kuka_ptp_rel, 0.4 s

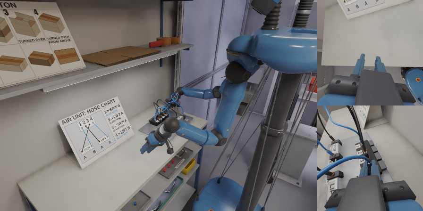R joints -5 30 55 58 -75 -86, 636 20 76, 14 84 -53, 99 -16 1, 11. L joints 60 2 122 20 -94 -70, 369 555 156, 54 23 -81, -19 -90 -39, 32. Torso joints 736. Base. Camera -152 1123 810, 54 -71 -45, -79 -61 0

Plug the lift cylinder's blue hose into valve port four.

R: PTP_REL {A1 -0.09, A2 0.64, A3 -2.70, A4 0.49, A5 1.14, A6 -1.72}
R: GRIP(0.2)
L: PTP_REL {A1 -0.14, A2 0.10, A3 -0.14, A4 -0.11, A5 0.02, A6 0.09}
